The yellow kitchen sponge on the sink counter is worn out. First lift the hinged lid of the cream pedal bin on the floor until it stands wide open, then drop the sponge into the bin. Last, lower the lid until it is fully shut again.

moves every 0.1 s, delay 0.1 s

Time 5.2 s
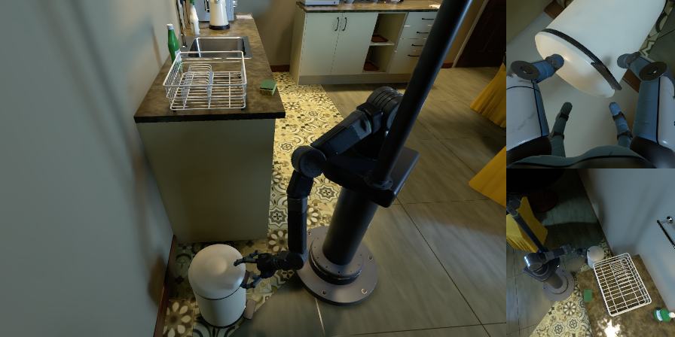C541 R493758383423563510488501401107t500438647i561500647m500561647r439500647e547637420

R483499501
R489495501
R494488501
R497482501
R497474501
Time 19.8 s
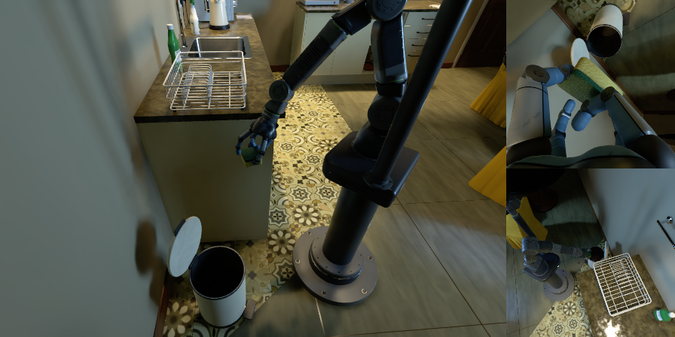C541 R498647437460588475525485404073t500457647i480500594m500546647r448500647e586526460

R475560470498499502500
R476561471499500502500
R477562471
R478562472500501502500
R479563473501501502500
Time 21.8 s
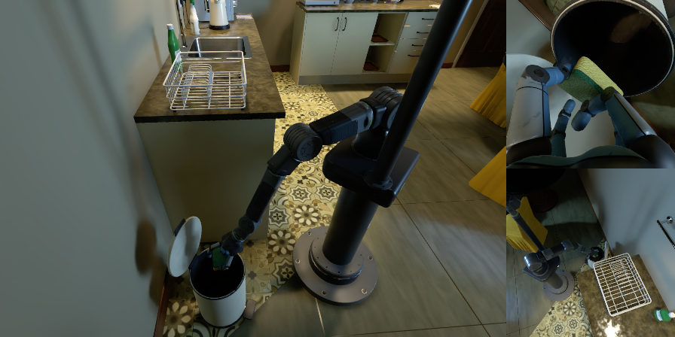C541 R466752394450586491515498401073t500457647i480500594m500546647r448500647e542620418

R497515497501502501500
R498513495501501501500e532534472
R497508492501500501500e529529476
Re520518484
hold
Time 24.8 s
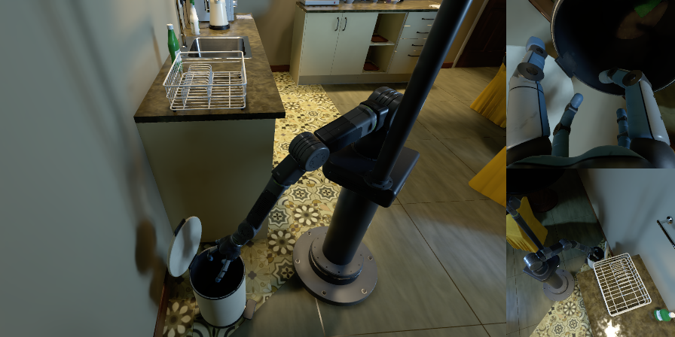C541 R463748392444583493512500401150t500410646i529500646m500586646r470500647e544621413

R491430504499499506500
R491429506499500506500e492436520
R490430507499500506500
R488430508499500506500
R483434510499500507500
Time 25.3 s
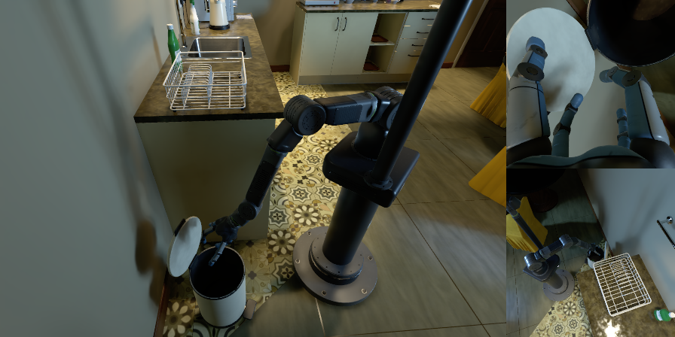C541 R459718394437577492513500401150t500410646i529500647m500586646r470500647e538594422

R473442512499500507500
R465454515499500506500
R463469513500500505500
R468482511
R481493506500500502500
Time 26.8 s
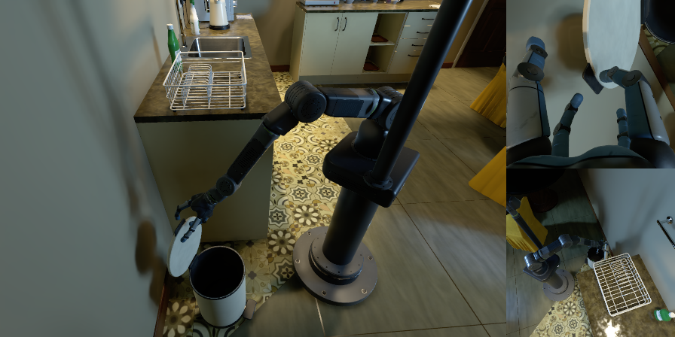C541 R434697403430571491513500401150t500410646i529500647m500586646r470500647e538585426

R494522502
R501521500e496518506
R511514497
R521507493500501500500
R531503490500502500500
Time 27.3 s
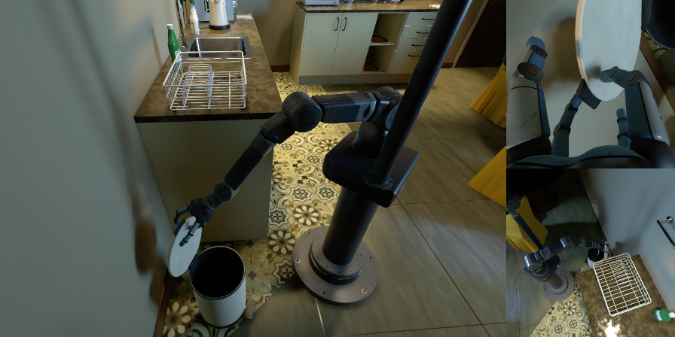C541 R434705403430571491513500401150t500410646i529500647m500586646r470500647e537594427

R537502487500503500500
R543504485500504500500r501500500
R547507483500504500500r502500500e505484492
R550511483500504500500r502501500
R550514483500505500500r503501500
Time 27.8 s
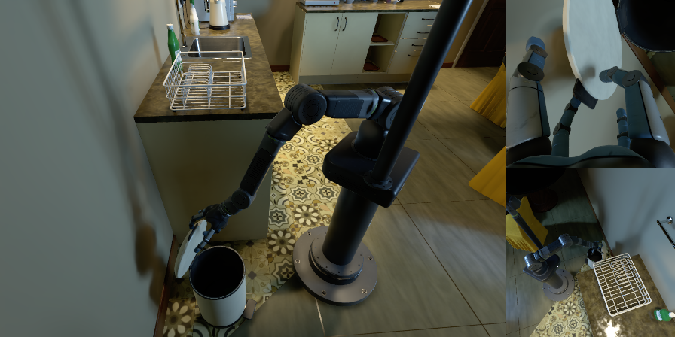C541 R450707398429570494508500400150t500410646i529500647m500586646r470500647e538586425

R547516482500506500500r502501499
R543517481500507501500r501500499
R543522482500507502500r499500500
R545529484500507503500e505523479
R546540486500506504500e505534479
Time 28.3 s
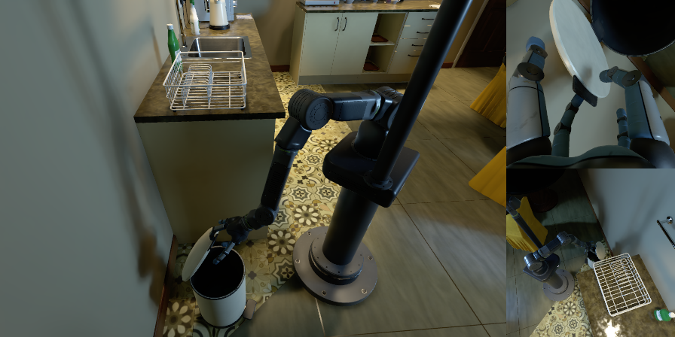C541 R469714390428569500499500400150t500410646i529500647m500586646r472500646e541587418

R543547487500506505500e506545479
R539554489500506505500e509555478
R535557490501506505500e513561480
R529560492501504505500
R523559494501503505500
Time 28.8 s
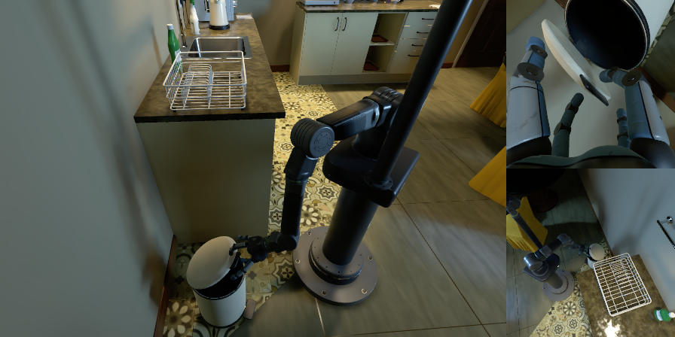C541 R486735385424564507490500400150t500410646i529500647m500586646r471500647e544605409

R517554496500501504500
R512547497500501504500i500499499
R507537498
R504529499
R502520499i498499499
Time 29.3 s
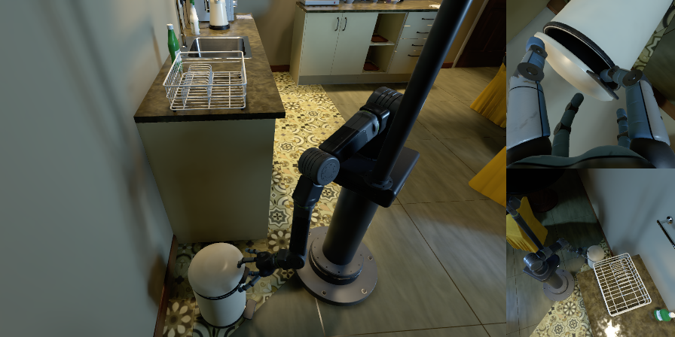C541 R492755383421560510488500401150t500410646i530500647m500586646r471500647e552630405

R501514500
R501509500i496500499
R500506500i496501499
R500505500i495501500
R500504500i496501500
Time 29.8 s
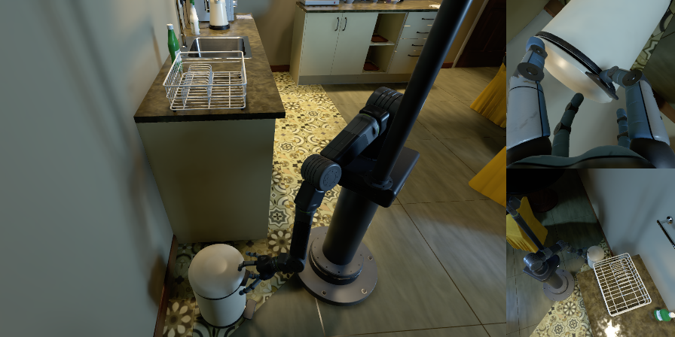C541 R492761383421560510488500401150t500410646i529500646m500586646r471500647e555637406

R500503500i497501501
R500503500i499501500
R499503500i501500500
R500503500i503500499
R500503500i504499498
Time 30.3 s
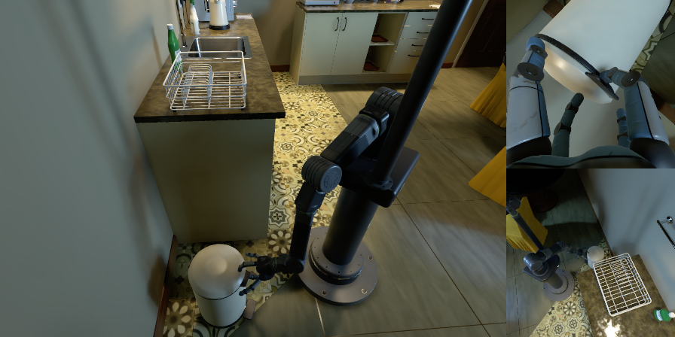C541 R492762383421560509488500401150t500410646i528501647m500586646r471500647e556639406

R501504500i502499499
Ri500499500
Ri499500501
hold
hold
R506500499500500499500t500516501i543500500m500487500r456500500
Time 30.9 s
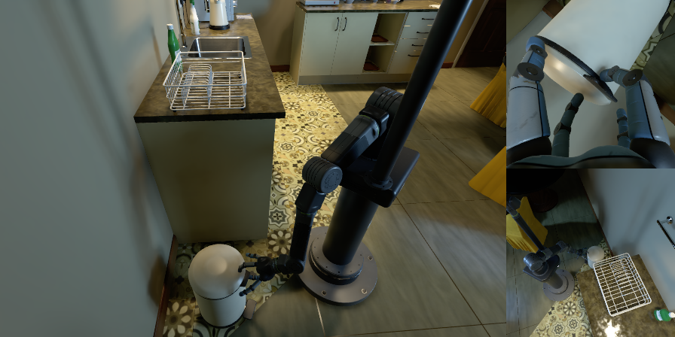C541 R492763383421560509488500401150t500410646i530500647m500586646r471500647e557640406

R513499498500500498500t500510501i548500500m500492500r450500500
R521493496499500495500t500502500i548500499m500501500r451500499
R525485495499500491500t500492499i528500497m500509500r472500497
R523470495499500488500
R518457495499500486500
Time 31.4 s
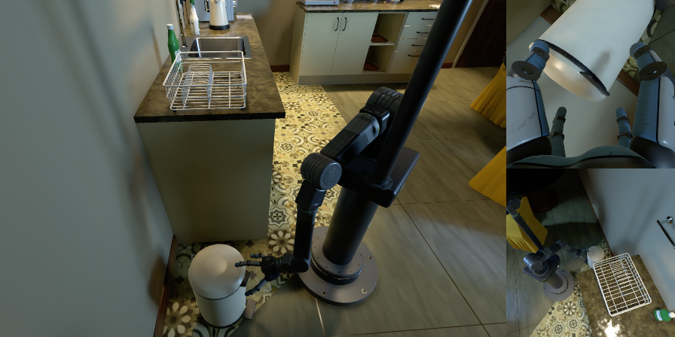C541 R499760382425565509489500401150t500415647i583500647m500585647r417500647e555635405

R509447496498500486500
R503443497498500485500t500501500e475427515
R497443498499500487500e480432518
R494448499499500488500
R495459499499500492500
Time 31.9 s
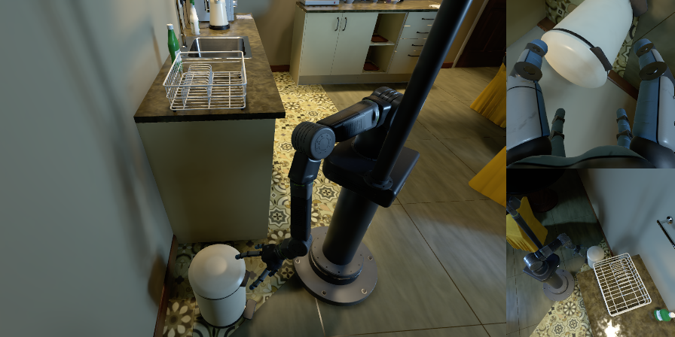C541 R503739380439579507489500401150t500414647i586500647m500586647r415500647e545607408

R496471500499500494500
R498484500500500497500
hold
hold
hold
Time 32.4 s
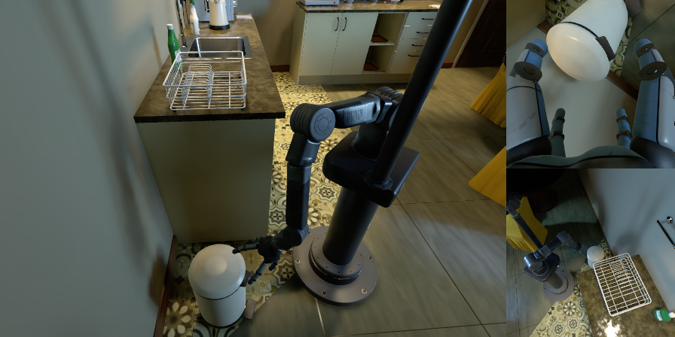C541 R501729380444583506489500401150t500414647i586500647m500586647r415500647e543593412

hold
hold
hold
hold
hold
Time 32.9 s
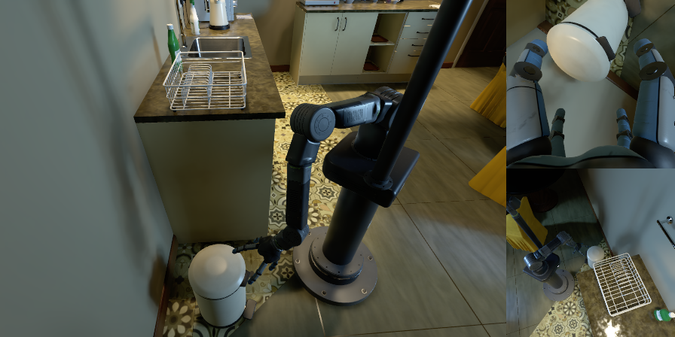C541 R501730380444583506489500401150t500414647i586500647m500586647r415500647e543593412

hold
hold
hold
hold
hold
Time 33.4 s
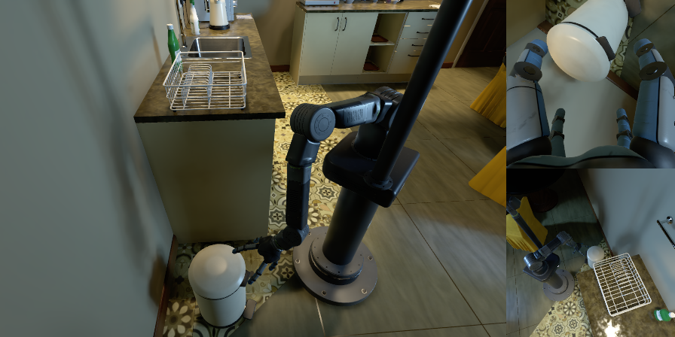C541 R501730380444583506489500401150t500414647i586500647m500586647r415500647e543593412

done
